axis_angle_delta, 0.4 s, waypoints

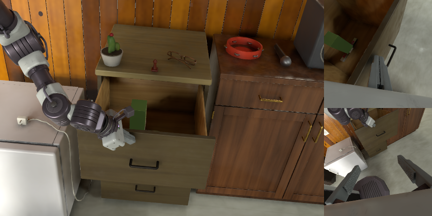R 278 -85 281, 28 83 -49, 94 -33 -2, 104. L 442 364 185, 55 43 -72, 26 -90 -35, 0. Camera 516 -487 930, 1 82 -58, 100 5 8

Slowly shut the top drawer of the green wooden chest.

right position: 0.0 0.0 0.0; rotation: -0.29 -0.96 -0.04 0.1
left position: 0.0 1.3 0.0; rotation: 0.60 -0.30 0.75 0.6; gripper: 0.0
